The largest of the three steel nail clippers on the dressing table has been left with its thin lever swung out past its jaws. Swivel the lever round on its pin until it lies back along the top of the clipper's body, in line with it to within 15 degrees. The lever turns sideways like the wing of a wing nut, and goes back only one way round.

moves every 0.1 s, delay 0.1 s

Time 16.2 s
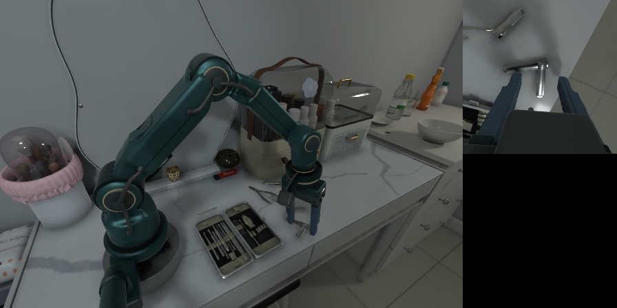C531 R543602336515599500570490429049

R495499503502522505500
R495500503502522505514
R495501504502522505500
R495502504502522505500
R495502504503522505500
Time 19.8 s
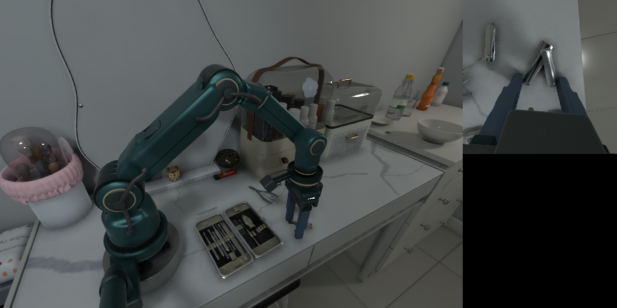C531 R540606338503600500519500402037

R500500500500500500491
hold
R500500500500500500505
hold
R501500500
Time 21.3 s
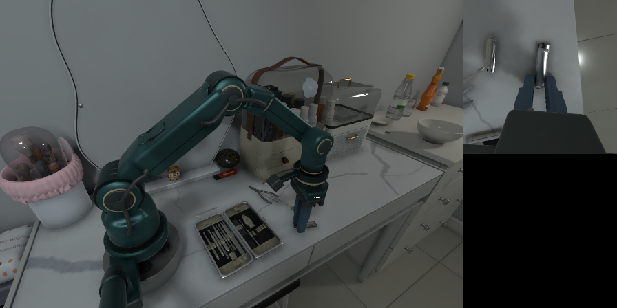C531 R543606339503600501519500402013

hold
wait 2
R500496500500500500495
R500492502501501500500
R503487512504506500500
R506486524508513499500
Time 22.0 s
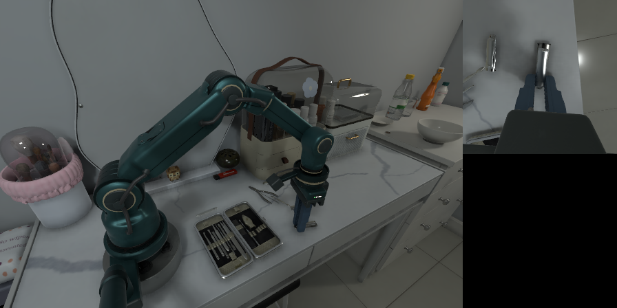C531 R543605339502600501518501402011

R510489541511518499500
R513493553513520499500
R515496562514520499500
R516498565514520498500
R516500567514520498500
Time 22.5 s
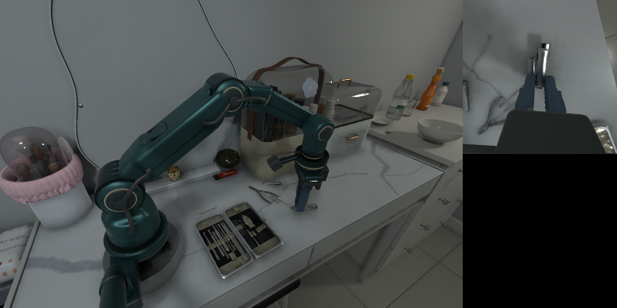C531 R547601357506599515494515401011

R516503565514520498500
R513507556514519499500
R511509544512516499500
R507510527508511499500
R504508514
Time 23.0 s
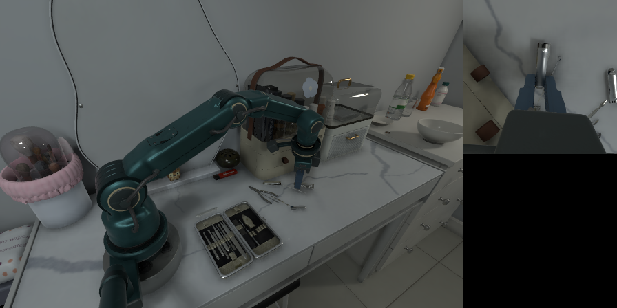C531 R552603379513595529471532410011

hold
hold
R500501500
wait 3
R500500500500500500510
R500499500500500500508
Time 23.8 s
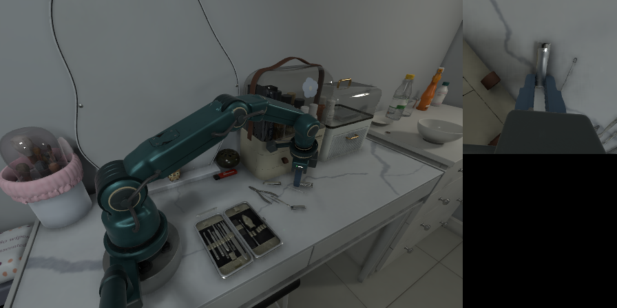C531 R553605381514594531468534412011

R498497497
R498491495500500500511
R496480489
R495470483500500500510
R493463476
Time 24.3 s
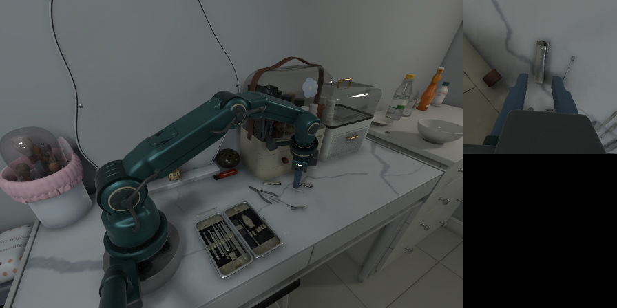C531 R552601380515594531468534412039

R493462472
R493467474
R495475479
R497484487
hold
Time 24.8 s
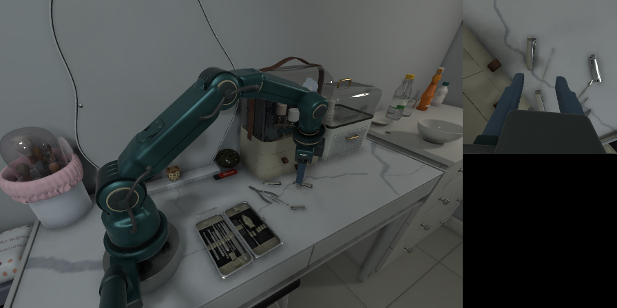C531 R550588370515594531468534412039

R499497498
hold
hold
hold
hold
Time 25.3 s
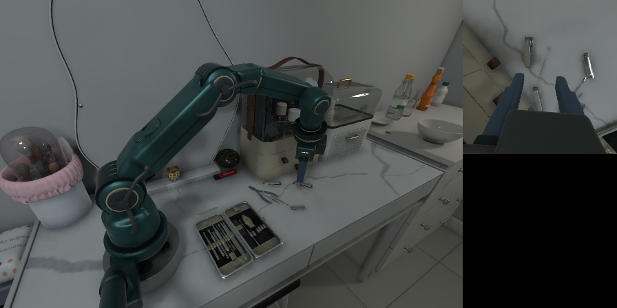C531 R550587369514594531468534412039

hold
hold
hold
hold
hold
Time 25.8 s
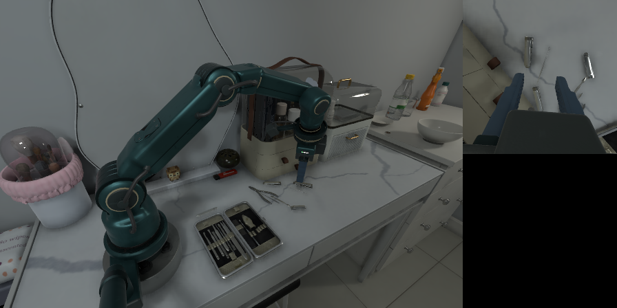C531 R550587369514594531468534412039

done
